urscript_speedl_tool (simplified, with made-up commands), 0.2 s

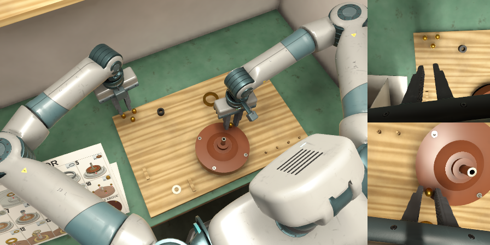R 140 1045 525, 0 100 0, -94 0 -33, 27. L -225 951 541, 0 100 0, 86 0 50, 21. Base. Camera 1128, -2 89 45, 100 3 0

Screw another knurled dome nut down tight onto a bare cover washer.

right: speedl(in_tool([-0.003, -0.002, -0.029, -0.01, -0.02, -0.04]), a=5)
right: rq_move(202)
left: speedl(in_tool([0.015, -0.001, 0.024, 0.00, 0.00, 0.00]), a=5)
left: rq_move(213)
set_base([0.000, 0.000, 0.00])
